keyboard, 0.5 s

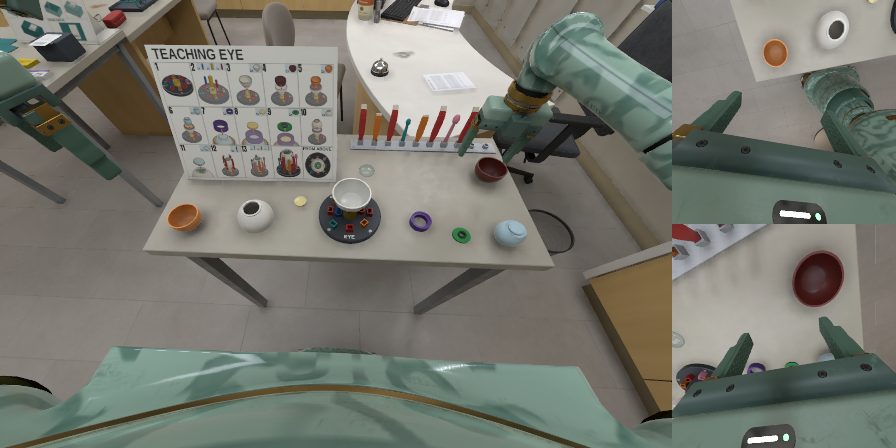R 355 370 421, 0 100 0, 98 0 -21, 92. L -350 210 238, 0 100 0, 89 0 -45, 110. Base. Camera 479, 0 86 52, 100 0 0

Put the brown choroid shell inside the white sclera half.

R> d64 f20 w21
